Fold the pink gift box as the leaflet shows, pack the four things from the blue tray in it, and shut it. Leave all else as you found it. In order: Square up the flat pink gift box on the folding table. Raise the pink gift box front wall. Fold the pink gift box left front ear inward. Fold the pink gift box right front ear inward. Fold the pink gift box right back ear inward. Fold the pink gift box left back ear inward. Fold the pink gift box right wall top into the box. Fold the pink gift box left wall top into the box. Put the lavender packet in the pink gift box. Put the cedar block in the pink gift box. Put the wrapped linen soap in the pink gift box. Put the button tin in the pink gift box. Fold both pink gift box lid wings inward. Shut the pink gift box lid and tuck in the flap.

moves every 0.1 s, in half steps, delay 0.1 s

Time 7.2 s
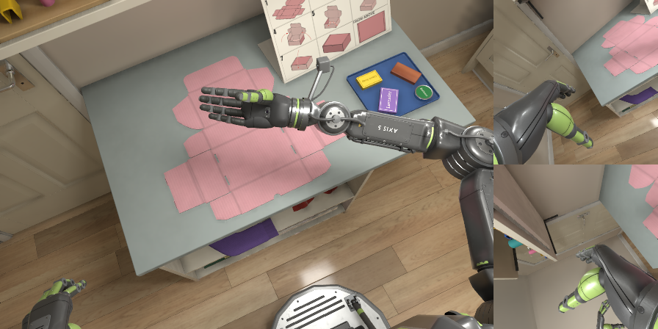C567 R480644353430428495433562541096t515488623i521606624m504606625r487607622l472604602e602676325 L415669249501600499541499409096t515512623i521394624m504394625r487393622l472396602e423672171

R583548642406552534500
R588558632400552541500
R589560614393550553500
R586572592389548563500
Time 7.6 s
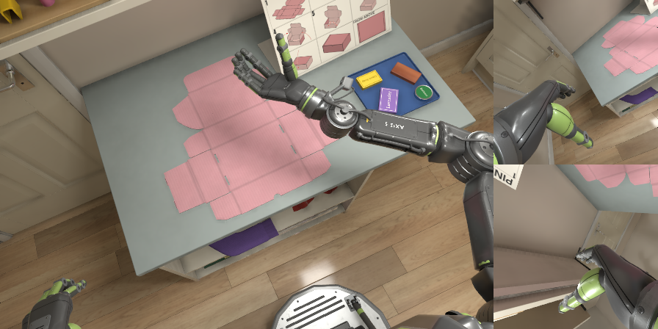C567 R499656385464438570425563518096t515488623i521606624m504606625r487607622l472604602e604681324 L415669249500600499541499409096t515512623i521394624m504394625r487393622l472396602e423672171

R581588566389550565500
R576606538391550563500e480528495
R571616513393552563500e482524495
R566612495399556563500e482528493
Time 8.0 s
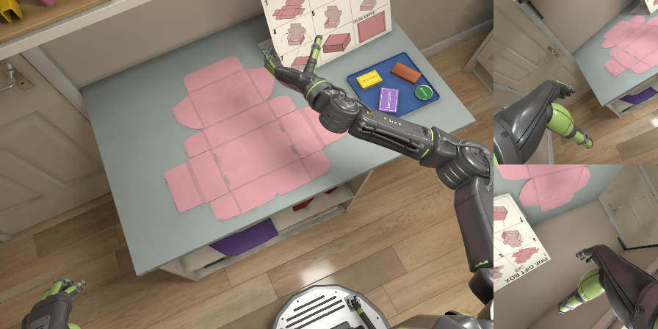C567 R517681396513509599406533509096t515488623i521606624m504606625r487607622l472604602e601688323 L415669249501600499541499409096t515512623i521394624m504394625r487393622l472396602e423672171

R557598485411556558500e484524493
R549578482427556553500e486518495
R545558484440556547500e490514496
R541548488450556544500e492514496
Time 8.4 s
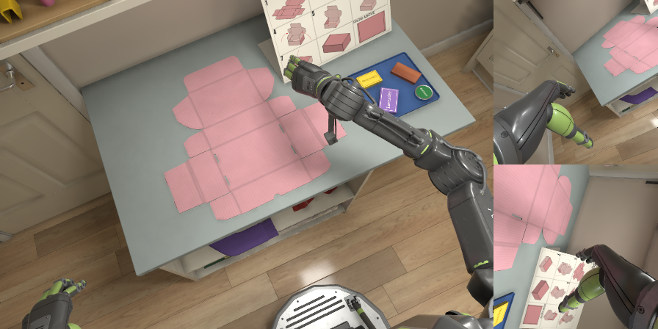C567 R528702392532569565408507538096t515488623i521606624m504606625r487607622l472604602e599692321 L415669249501600499541499409096t515512623i521394624m504394625r487393622l472396602e423672171

R537538490456554538500e492508498
R533536488460550534500e494510498
R527530487465548530500e494510496
R523528487469544527500e494508498
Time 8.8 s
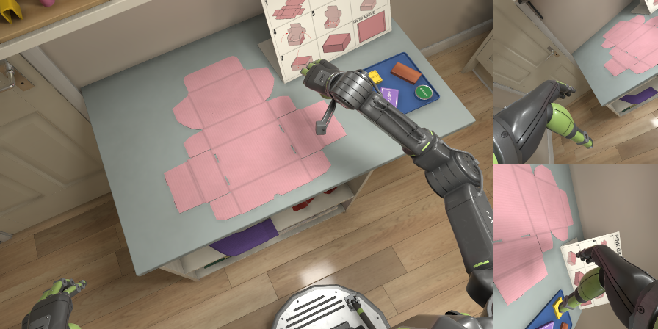C567 R535711388529592528427502569096t515488623i521606624m504606625r487607622l472604602e598695321 L415669249501600499541499409096t515512623i521394624m504394625r487393622l472396602e423672171

R521524487473540523500e496506498
R519522487475536519500
R515516487477532515500
R513514489481526513500
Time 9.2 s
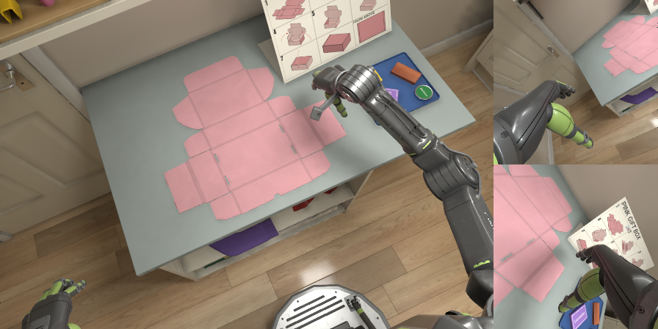C567 R538716385519598502448508585096t515488623i521606624m504606625r487607622l472604602e597696320 L415669249501600499541499409096t515512623i521394624m504394625r487393622l472396602e423672171

R510510490486520509500
R510508492488516507500
R506504494492512506500
R504502496
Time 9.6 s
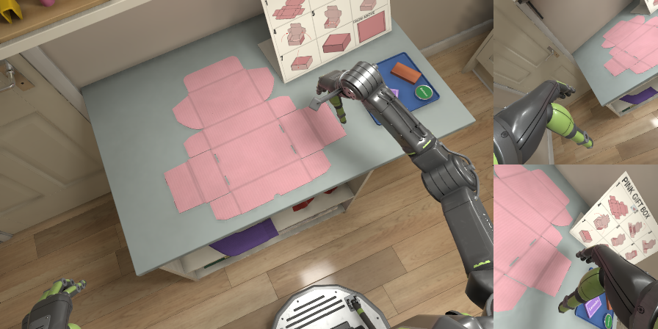C567 R539719383512599491459514590096t515488623i521606624m504606625r487607622l472604602e597697320 L415669249501600499541499409096t515512623i521394624m504394625r487393622l472396602e423672171

R504498498500502500500
hold
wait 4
R504496498
hold
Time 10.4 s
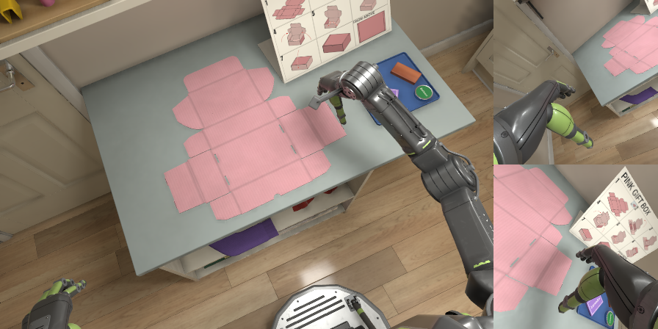C567 R539718383512599490460514591096t515488623i521606624m504606625r487607622l472604602e597697320 L415669249501600499541499409096t515512623i521394624m504394625r487393622l472396602e423672171

hold
hold
R495528516 L492534508510492492500
R486556533 L481570517521482485500
R482570539498502500500 L475588521525478479500
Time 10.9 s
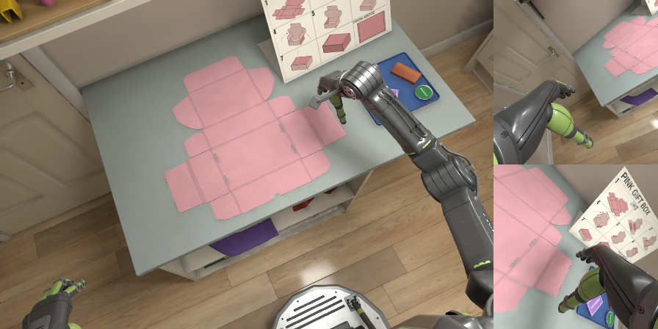C567 R538722385512599490460514591096t515488623i521606624m504606625r487607622l472604602e594698319 L413674250504600505545502411096t515512623i521394624m504394625r487393622l472396602e425681171

R482566539 L475586519525478481500
R482566539500500502500 L477584519527478481500
R484562537 L479584521527480481500
R493538524 L481588527525480483500
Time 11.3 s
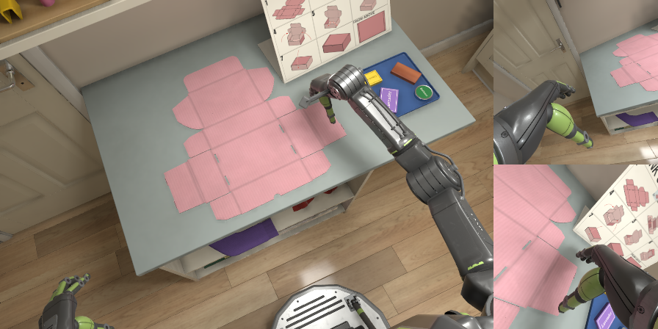C567 R534737394512599489460515590096t515488623i521606624m504606625r487607622l472604602e585697319 L408693256517595526560511421096t515512623i521394624m504394625r487393622l472396602e433705171

L484590535521482485500
R502498500 L495580554513488489500
L505568572
L516552589494502504500
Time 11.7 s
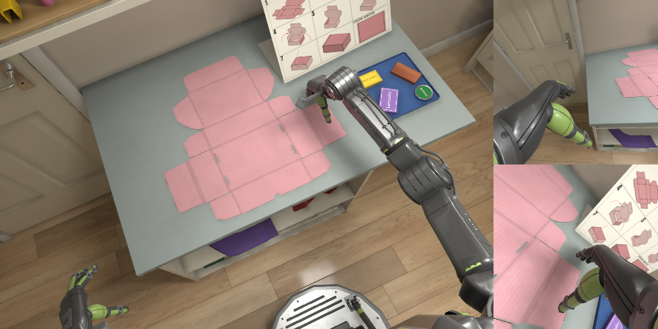C567 R533740396512599489460514591096t515488623i521606624m504606625r487607622l472604602e584696319 L406712266523589539569514429096t515512623i521394624m504394625r487393622l472396602e439715175

L525538597486508509500e461480560
L529528601481510511500e458476580
L529526601481512511500e467484599
L529526601479514513500e481494611
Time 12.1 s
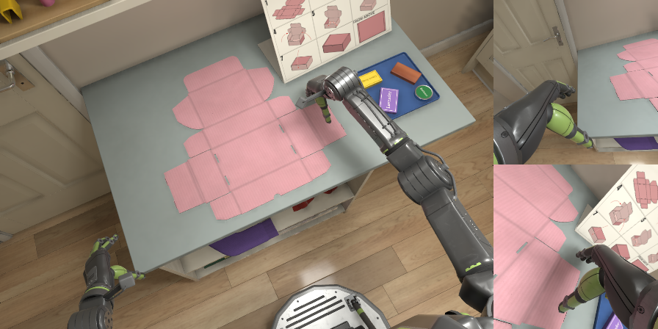C567 R533740396512599489460514591096t515488623i521606624m504606625r487607622l472604602e584696319 L410722287520594528564509424096t515512623i521394624m504394625r487393622l472396602e432712191

L531526602479514513500
L533524602481512513500
L533526602481512511500
L533526602479514511500
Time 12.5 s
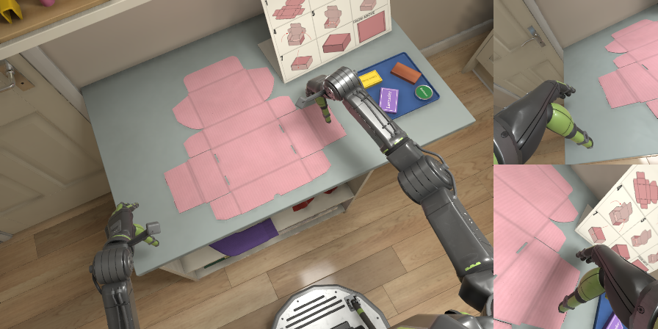C567 R533740396512599489460514591096t515488623i521606624m504606625r487607622l472604602e584697319 L417729309514598512555502417096t515512623i521394624m504394625r487393622l472396602e432712216

L531526604479514513500
L531526602479514513500
L531528600481514513500
L529526597483512511500
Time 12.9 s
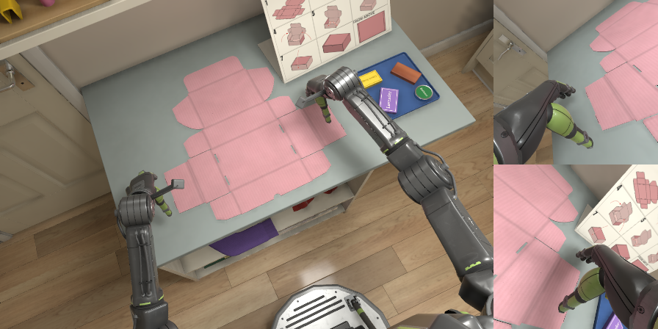C567 R533741396512599489460514591096t515488623i521606624m504606625r487607622l472604602e584697319 L423735331506600495546493411096t515512623i521394624m504394625r487393622l472396602e441706242

L528524589483512511500
L519514559488508507500
L509504522
hold
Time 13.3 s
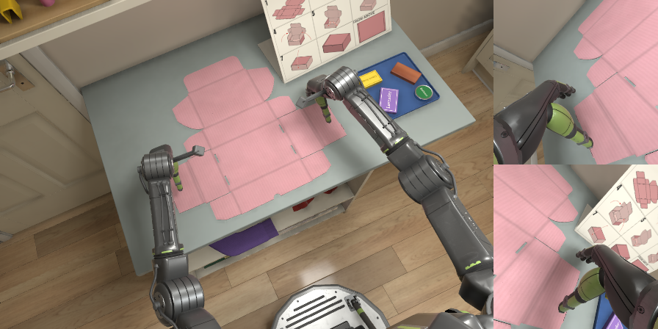C567 R533741397512599489460514591096t515488623i521606624m504606625r487607622l472604602e584697319 L428740347500599484540485410096t515512623i521394624m504394625r487393622l472396602e450698258

hold
hold
hold
L500496496
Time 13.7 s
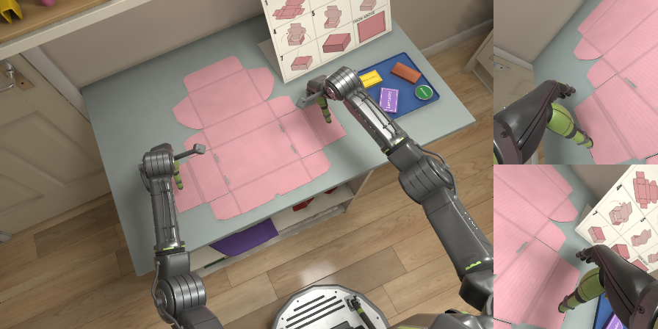C567 R533740396512599489460514591096t515488623i521606624m504606625r487607622l472604602e584697319 L427740347499599484540486410096t515512623i521394624m504394625r487393622l472396602e450698258

R500498496
hold
L502496496
hold
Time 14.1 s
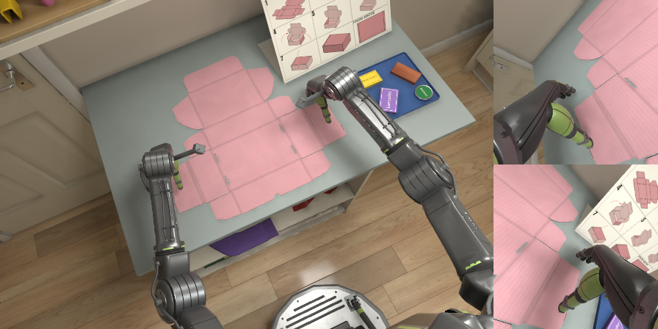C567 R533741396512599489460514591096t515488623i521606624m504606625r487607622l472604602e584697319 L427740347500599484540486410096t515512623i521394624m504394625r487393622l472396602e450698257

hold
R498522500 L500522496
R496544504500498500500 L498544498
R496542502 L498544498
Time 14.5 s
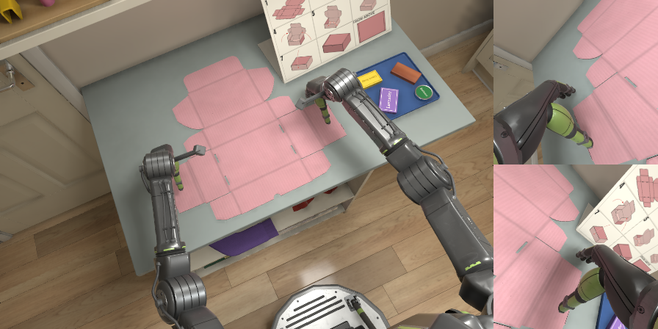C567 R532746397512599489460515590096t515488623i521606624m504606625r487607622l472604602e582697318 L427745347500599484540486410096t515512623i521394624m504394625r487393622l472396602e451700257

R498524498 L500526498
R502518496502500500500 L502516496
R504520494 L502514496500498502500
R504520494 L500510498
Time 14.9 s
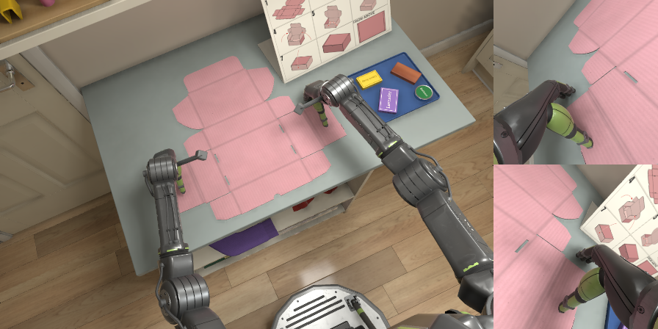C567 R531749398511599492459512591096t515488623i521606624m503605625r487607622l472604602e581698318 L427750347499599485541486410096t515512623i521394624m504394625r487393622l472396602e452701257

Rm501502501 L500504500500500500500
L500504500
Rm501503501
R506516490m501504501 L502504496
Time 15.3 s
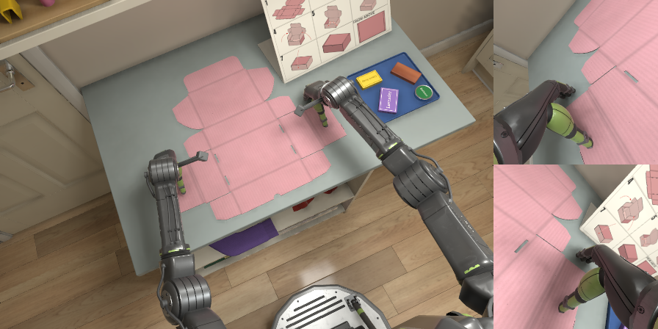C567 R531749398511599493459511591096t515488623i521606624m503603625r487607622l472604602e581698318 L427750347499599485541487410096t515512623i521394624m504395625r487393622l472396602e452701257

R513512483m501505501 L509504488m500498500
R519508473m502505501 L513504477
R526508461492498498500e544526494 L518502461498502500500
R528506451492496498500 L520502449496506498500m501503501
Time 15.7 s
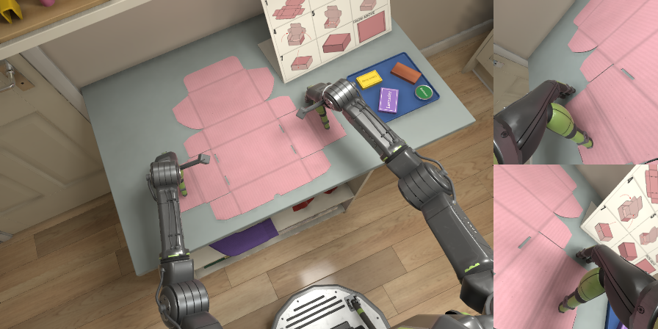C567 R534749394511599493459511590096t515488623i521606624m505616624r487607622l472604602e588703317 L429750343498599486540488409096t515512623i521394624m504390624r487393622l472396602e449706252

R533504445492492498500m500492502 L523502443496508498500m501504502
R533504441492492498500m500490502 L523502439496508498500m501505502
R533504441494492496500m500489502 L523502437496510498500m500506501
R533506441494490496500m500489502 L521502437494510498500m500506501
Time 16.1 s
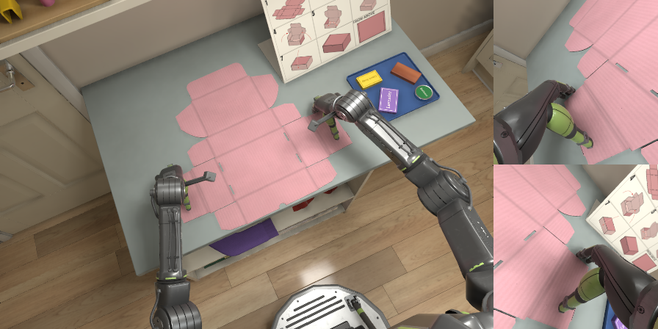C567 R540749383512599492454513588096t515488623i521606624m505611624r487607622l472604602e600710313 L434750331498599486534487407096t515512623i521394624m504392625r487393622l472396602e444712241

R533504439494488498500m500491502 L523502437494510498500m500505501
R535504438494490498500m500492502 L523502435494510498500m500504501
R535504438494490498500m500493502 L523502435494510498500m500504501e478508449
R533504441494490498500 L523502439496510498500
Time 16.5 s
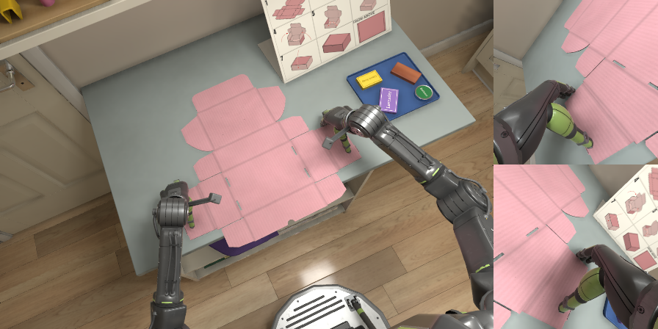C567 R546749371513599492447513584096t515488623i521606624m504605626r487607622l472604602e613715308 L438750319497599484527486405096t515512623i521394624m504394625r487393622l472396602e440716229

R531504443494490496500i500499500m500495501 L523504441496508498500
R529504445494492496500 L521504443494508498500i500501501
R526506451494492498500m500497500 L518502449494508498500
R524504457494492498500 L516504455494508500500
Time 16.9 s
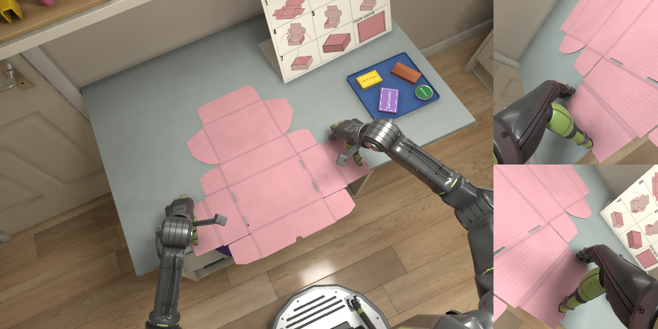C567 R552749361514599492441514580096t515488623i521606624m504604626r487607622l472604602e622716304 L442750308496599484521485403096t515512623i521395624m504394626r487393622l472396602e437717219

R520504463494494496500m500498500 L514504463496506500500m501502500
R515504471494496496500m501498501 L511504469496504498500
R509504480m501499501 L507504480
Ri500498501
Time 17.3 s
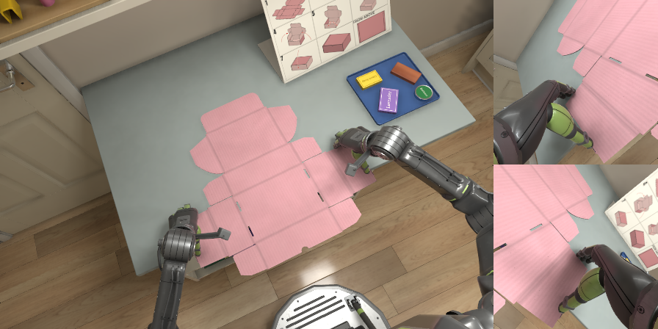C567 R555748356515599492439516578096t515488623i521606624m503606625r487607622l472604602e626716302 L444750302496599484518485403096t515512623i521395624m504394625r487393622l472396602e436717214

L502502494
Ri500498500 Lm500501501
R502502494496498498500m501498500 L502500494496502500500t500495501i500506501m500507500r500506500l500504502
R496482498496494500500 L502478492498504500500t500488501i500513501m500512500r500512500l500509505
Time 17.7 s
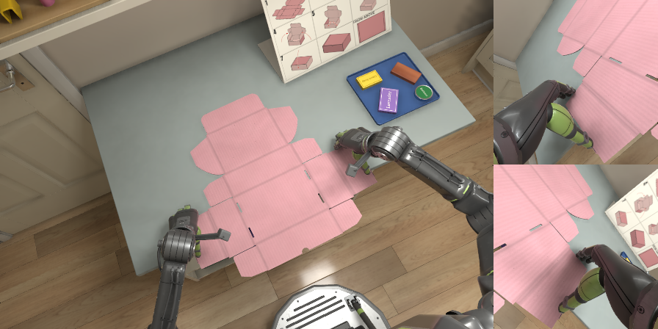C567 R555748355515598491439516577096t515488623i521604624m503606625r487607622l472604602e626716302 L445749302496598483518484403096t515511623i521397625m504396625r488395622l472397603e436717214

R490464500498490500500i500499501 L505456482502508498500t500485501m500512500r500512500l500507504
R478466495500480502500i500501501m500501500 L514458455510518496500t500487500i500507499m500512500r500512500l501506503
R471486487500468504500i500501500m500502500 L524476423514528495500t500489500i500508499m500511500r500512500l501510503
R467498480498464506500 L528486407518532493500t500494500i500508500m500505500r500505500l500510502
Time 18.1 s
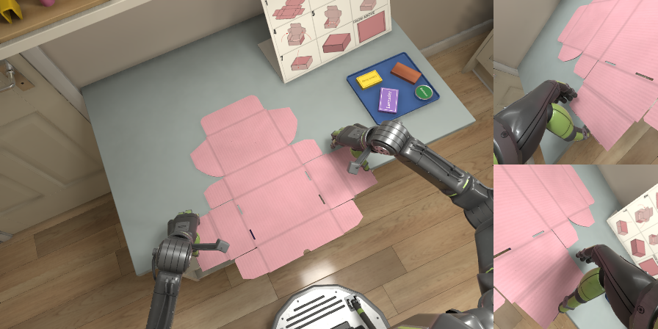C567 R551744355515599493428516567096t515488623i521604625m504605626r487607622l472604602e624714304 L447743293496599489505490401066t515493624i521411626m504413625r488412622l473408608e432714203

R469500481500464506500 L530488407518532493500t500496500i500504500m500504500r500505500l500504501
R469502485500466506500 L530490413516532493500t500496500i500501500m500502500l500502500
R471502487500468506500 L528490419516530493500t500499500i500501500r500502500e479400389
R478502489500474506500 L523492435514524495500t500489499i500506499m500503499e476376417
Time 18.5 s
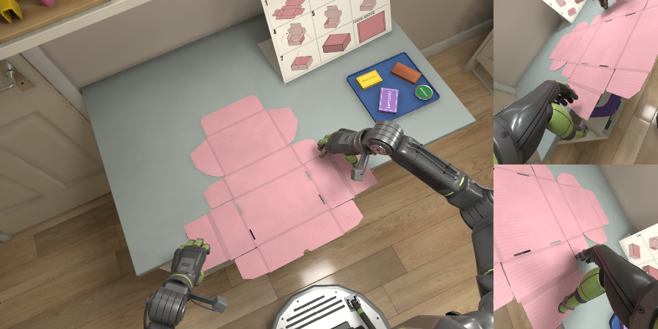C567 R544744351512599496412513546096t515488623i521603625m504606626r487607622l472604602e621715305 L454741275501600504482504402058t515489624i521416626m504416625r488416622l473414609e428699177

R484502491500480504500 L518492453510516496500t500501500i500501500m500501500e474364455
R488502493500484502500 L518494467508514496500e472348493
R488500493500486502500e496500502 L518496467506514496500e479332519
R488500491500486504500e496496506 L516494461508514496500t500502500e495350524
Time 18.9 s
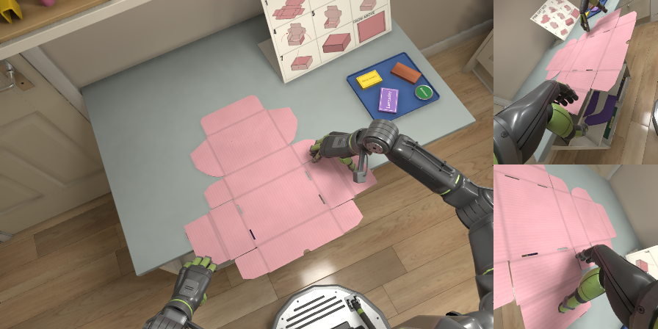C567 R540745350511599497407511534096t515488623i521603625m504606626r487607622l472604602e620715306 L458740266504599510470510405057t515489624i521417626m504417625r488416622l473415609e422666173

R480500489498478506500 L520492449514520497500
R475500485500468506500 L529492439520524493500
R471502483500464506500 L535494440526526491500
R469504483500464506500 L537496446528526491500
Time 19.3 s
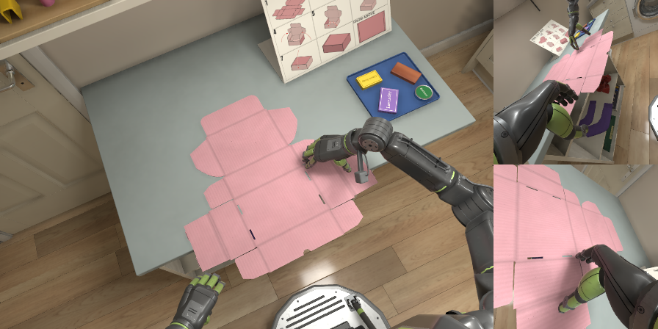C567 R535745347507600499401507513096t515488623i521603625m504606626r487607622l472604602e617714307 L463738255510597523456525414057t515489624i521417626m504417625r488416622l473415609e426646174

R469502483500466506500 L538500454526524491500
R469502485500466506500 L538500460526522491500
R469502485500464506500 L540502466528522491500
R469502485500464506500 L539502470530522491500
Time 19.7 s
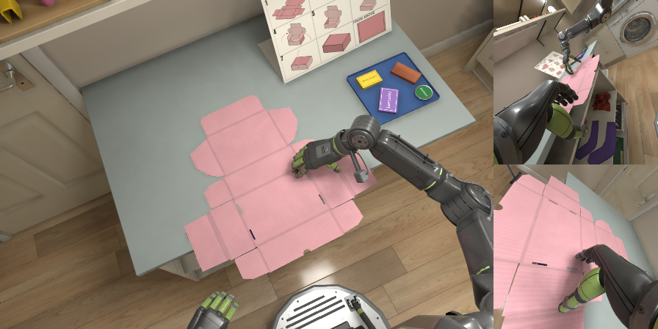C567 R527746343503600500401503487096t515488623i521603625m504606626r487607622l472604602e610714309 L471738247521589541445545430057t515489624i521417626m504417625r488416622l473415609e426646173

R471502483500464506500 L537502472531520489500
R473504485500468506500 L537502476531520489500
R484514491500480504500 L539504480529520489500
R496524496 L541506482529518489500
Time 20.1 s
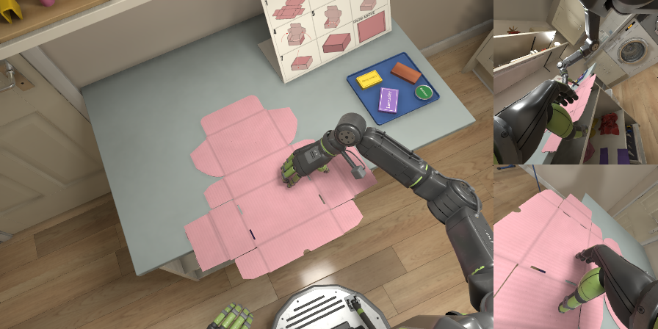C567 R521748341500600500406500465096t515488623i521603625m504606626r487607622l472604602e603714310 L479738243535575556440564451057t515489624i521417626m504417625r488416622l473415609e424655172

R502528498 L545508488531518489500
R504526498 L548510496531518487500
R506526498 L551516516527514485500
R506524498498500494500m499501501 L552524538521508483500
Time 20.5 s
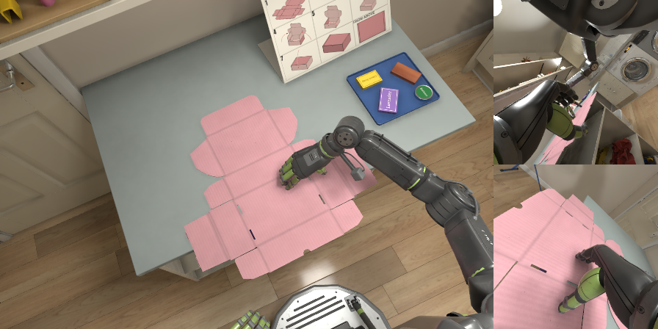C567 R521750341496600500406497465096t515487623i521603625m505606624r487607622l472604602e603715309 L490740242549558566443578474057t515489624i521417626m504417625r488416622l473415609e424673170

Ri500504499 L545526562509502482500
Ri501505498 L538526576499496484500
Ri500503499m499502502 L534526580493490486500
L532528580491490486500
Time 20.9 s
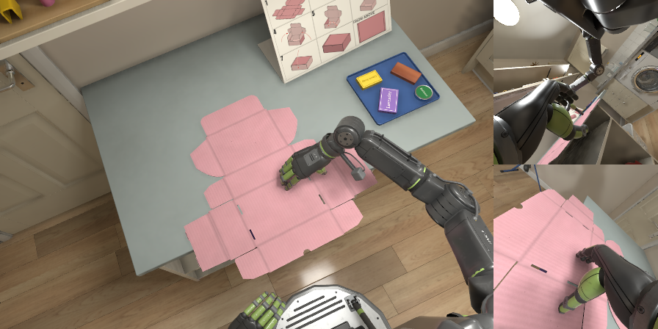C567 R521750341496600500407497464096t515487623i521607624m504605624r487607622l472604602e603715309 L499746257554549568453585476057t515489624i521417626m504417625r488416622l473415609e429697172

L530528582491490486500
Rt501501500i500499500 L530528582491490486500
Rm499503501 L530528580491490486500
L532526580493490488500
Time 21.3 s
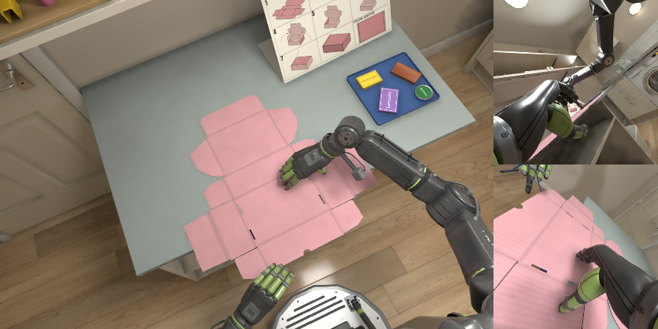C567 R521750341496600500407496464096t515487623i521606624m504606625r487607622l472604602e603715309 L506752275555548569465588467057t515489624i521417626m504417625r488416622l473415609e436714180

L534518586494492492500
L534508586496494494500
L523500555
Rt501501501
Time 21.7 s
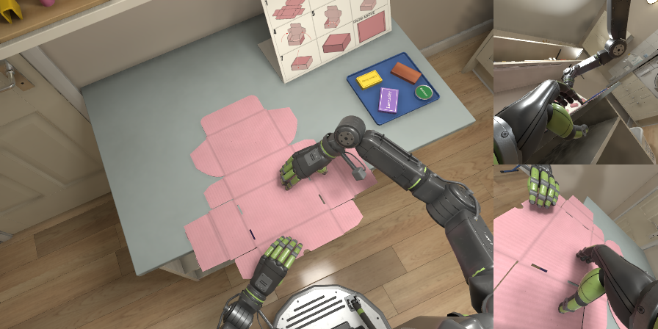C567 R521750341496600500407496464096t515488623i521606624m504606625r487607622l472604602e603715309 L513755290555547570471588463057t515489624i521417626m504417625r488416622l473415609e443725191

hold
Rt501501500 L498500500
hold
hold
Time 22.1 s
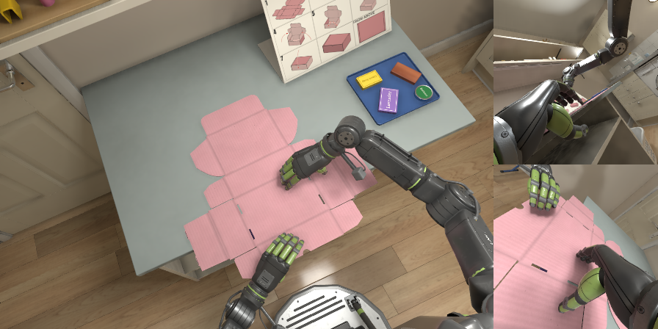C567 R521750341496600500407496464096t515488623i521606624m504606625r487607622l472604602e603715309 L513755291554547570471588463057t515489624i521417626m504417625r488416622l473415609e443725191

Rt501502500
hold
Rt501503501m499502502
Rt501504501
L500496500t500499500r500501500l500501500
L502478496498500502500t500494500i500502500m500501500
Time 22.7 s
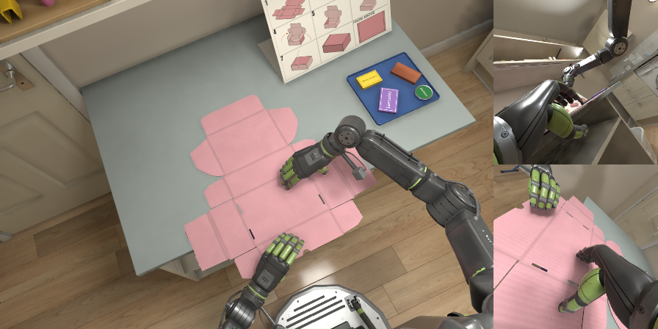C567 R521750341496600500407496464096t515488622i521606624m504607626r487607622l472604602e604715309 L513754290554547570471588463057t515489624i521417626m504417625r488416622l473415609e443725191

L504456492496500504500t500497500i500503500m500503500r500503500l500503500
L500442496494500504500t500488499i500506499m500504499r500506500l500505500
Rt501503501 L498440506492500506500t501476496i500512499m500507499r500506500l500505500
Rm499501500 L493440518492500506500t502466491i500517497m500509498
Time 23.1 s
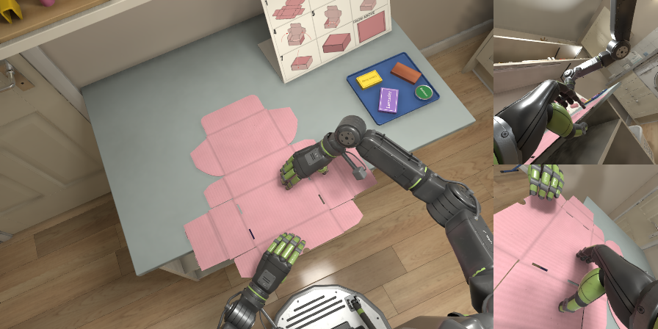C567 R521750341496600500407496464096t515489623i521606624m504607626r487607622l472604602e604715309 L513744290552552568468585459040t516479624i521425625m504422625r488422622l473420609e439721188

Rm499501500 L489444526492500506500t501475493i500511498m500506499
R502528498 L487452531494500506500t499512502i500494501m500499501r500501500l500501500
L484464535494500506500i500492503m500499502r500503500l500503500
Rm500501501 L482476537494500504500t497519503l500503500
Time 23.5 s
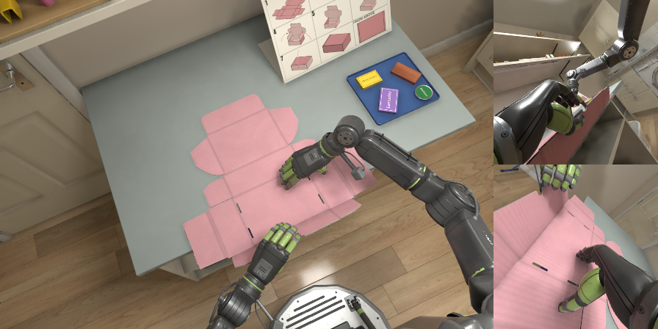C567 R521750341497600500407497465096t516489623i521606624m502607625r487607622l472604602e603715309 L511735295550558564464582455039t518481624i521428625m504426625r488425622l473422609e434716194

L480484537494500504500t496504500i500502500m500504500r500504500l500504500
Rm502500501 L478494539494498506500t497487499i500505499m500501500r500506500l500506500
L476500541496498508500t498471494i500511497m500504498
Rm503499501 L476508547496496508500t500462488i500515495m500506497
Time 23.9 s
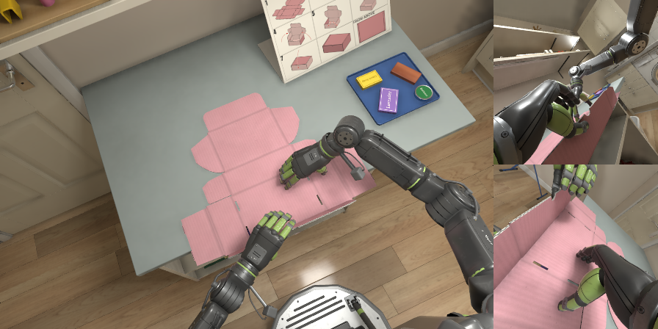C567 R521750341497600500406497465096t517489623i521606624m502608625r487607622l472604602e603715309 L506733303548562562462578451030t519476624i521433624m504429625r488431622l473429609e431712201

Rt498503500 L475514553498494508500t501462484i500517494m500510497r500502500l500502500
L476524551498494510500t499476489m500508498
Rm503498501 L476534545498494510500t499490496i499509498m500506499
Rt497503500m504497502 L482534533t494529510i500492503m500495503
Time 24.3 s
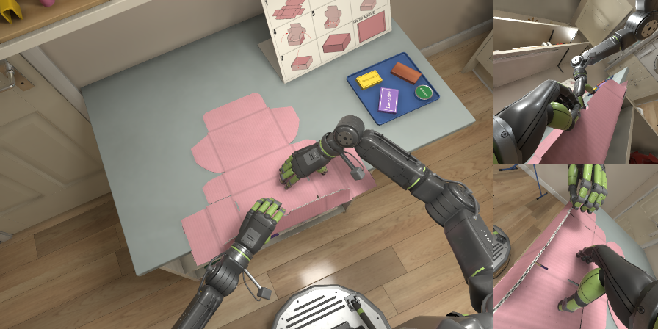C567 R521750341497600500406497465096t517490623i521606624m502608625r487607622l472604602e603715309 L502736312542566563459575448000t520448615i521441622m504439622r488433622l472431609e430711207

L489534520t495530510i500492503
Rm504496502 L492536510498498502500t496532510
Rt496502500 L492540504t499533508i500498501
Rt495502500m502494502 L492542502t501535508
